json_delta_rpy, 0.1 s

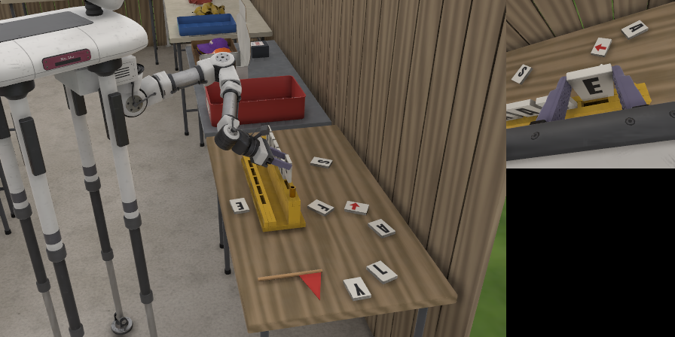R 561 -446 221, 77 -40 -50, -49 -87 -5, 55. Base. Camera -513 -1605 1120, 54 67 -51, 77 -64 -2

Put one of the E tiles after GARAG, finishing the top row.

{"arm": {"position": {"x": 1.2, "y": 2.2, "z": -5.1}, "grip": 0.41}}
